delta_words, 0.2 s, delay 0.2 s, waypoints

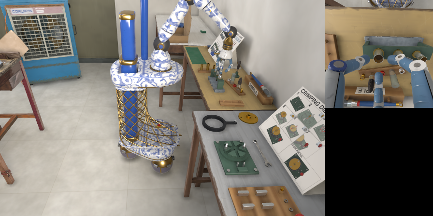R 428 627 1375, -2 100 -1, 42 2 91, 40, tips 0 -29 146, 24 14 146, -23 13 146. Base. Camera 1572, 2 57 82, 100 -4 0

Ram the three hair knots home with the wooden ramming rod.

R right 68 up 24 away 80 tipaway 0 open 17t500493500i507504500m492505500 B500500500
